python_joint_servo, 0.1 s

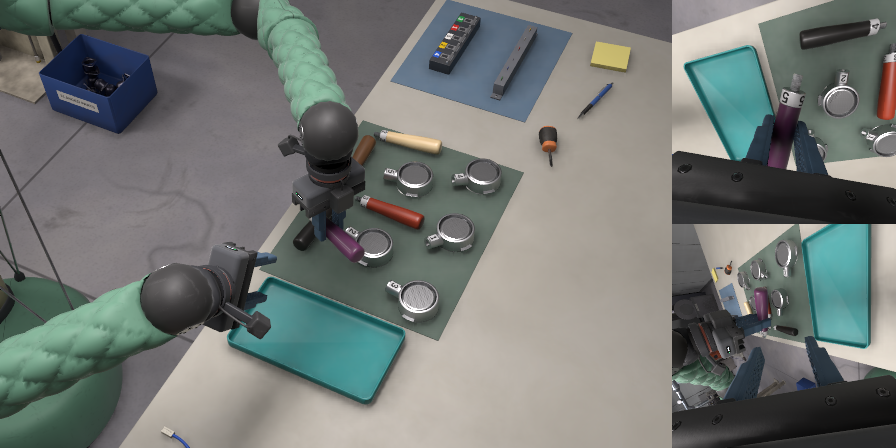R joints 85 30 -74 84 -67 63 -136, 891 47 245, 1 76 -66, 9 -65 -75, 50. L joints 79 41 -67 88 83 -102 25, 880 237 156, 0 -8 -100, 35 93 -7, 25. Torso joints 620. Camera 1434 -530 1291, -37 53 -77, 84 54 -3
right.servo_j([1.477, 0.518, -1.286, 1.474, -1.163, 1.104, -2.370])
right.gripper.move(0.050)
left.servo_j([1.376, 0.708, -1.171, 1.545, 1.454, -1.772, 0.435])
left.gripper.move(0.025)
torso.move(0.620)

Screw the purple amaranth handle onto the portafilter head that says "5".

right.servo_j([1.379, 0.505, -1.222, 1.484, -1.125, 0.999, -2.449])
left.servo_j([1.356, 0.712, -1.138, 1.536, 1.500, -1.731, -0.026])
left.gripper.move(0.000)
